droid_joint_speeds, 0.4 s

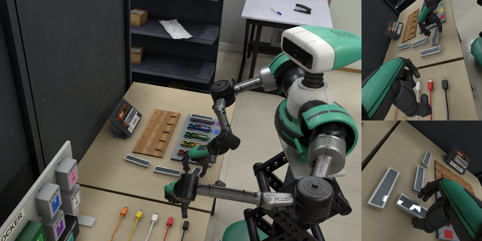R joints 70 9 -87 102 29 -112 112, 427 51 880, 3 -2 -100, 88 -47 4, 44, tips 14 17 125, 23 76 125, 7 77 125, -10 40 66, -22 38 59. L joints 98 70 -98 88 126 -69 -71, 491 311 958, 0 0 -100, -17 98 0, 25, tips 16 -19 106, 16 -74 108, 7 -44 74, -10 -40 66, -21 -39 59. Torso joints 265. Base. Camera 578 1225 1946, -6 -82 -57, -100 3 6

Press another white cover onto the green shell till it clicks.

[-0.01, 0.02, 0.00, 0.00, -0.01, 0.02, -0.01, 0.54, 0.000, 0.000, 0.000, 0.000, 0.000, 0.000, 0.000, 0.000, 0.000, 0.000, 0.000, 0.000, 0.000, 0.000, 0.000, 0.00, 0.00, 0.00, 0.00, 0.00, 0.00, 0.00, 0.74, 0.000, 0.000, 0.000, 0.000, 0.000, 0.000, 0.000, 0.000, 0.000, 0.000, 0.000, 0.000, 0.000, 0.000, 0.000, 0.000, 0.000, 0.000, 0.000]
